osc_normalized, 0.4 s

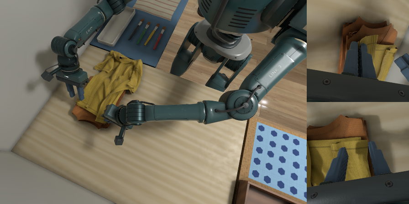R 645 -270 85, 41 23 -88, 38 -92 -6, 36. L 624 -102 65, 34 -55 -77, 26 -73 63, 3. Base. Camera 631 146 684, -29 -25 -93, -68 74 1

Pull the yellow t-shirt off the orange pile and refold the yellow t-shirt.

[0.013, 0.006, -0.027, 0.000, 0.000, 0.000, 0.35, 0.000, 0.000, 0.000, 0.000, 0.000, 0.000, 1.00, 0.000, 0.000, 0.000]
